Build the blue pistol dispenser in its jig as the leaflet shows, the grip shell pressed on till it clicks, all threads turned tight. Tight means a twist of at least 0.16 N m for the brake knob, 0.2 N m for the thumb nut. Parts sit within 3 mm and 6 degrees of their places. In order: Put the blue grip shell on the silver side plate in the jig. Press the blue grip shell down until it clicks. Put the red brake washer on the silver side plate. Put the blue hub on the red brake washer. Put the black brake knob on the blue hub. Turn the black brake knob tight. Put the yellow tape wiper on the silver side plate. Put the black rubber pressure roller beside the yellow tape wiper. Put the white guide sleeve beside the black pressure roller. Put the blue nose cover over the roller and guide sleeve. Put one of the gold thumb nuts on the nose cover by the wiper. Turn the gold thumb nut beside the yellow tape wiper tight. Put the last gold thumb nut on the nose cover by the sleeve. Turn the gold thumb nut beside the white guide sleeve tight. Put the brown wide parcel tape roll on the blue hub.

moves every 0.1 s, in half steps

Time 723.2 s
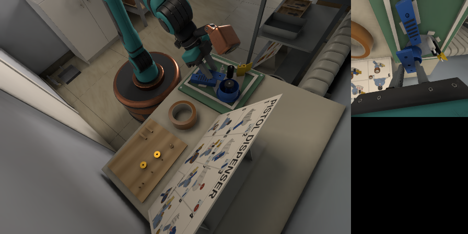C560 R513622359546585475547501588029

R567486550502448498500
R565486551502450498500
R565486551502450500500
R565488551502450500500
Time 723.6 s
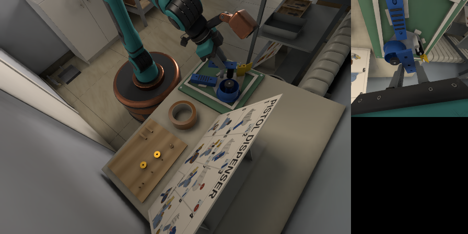C560 R524620367551585489520501598029

R560494547502454500500
R555504542502460498500
R539520531502472498500
R524530520
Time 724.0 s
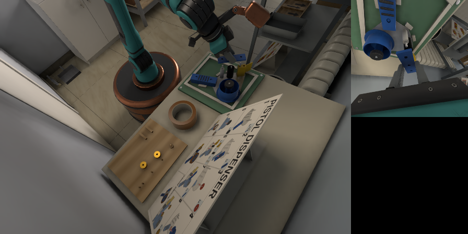C560 R532622374553585500499501600029

R510526510
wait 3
R498498500
hold
R498500500
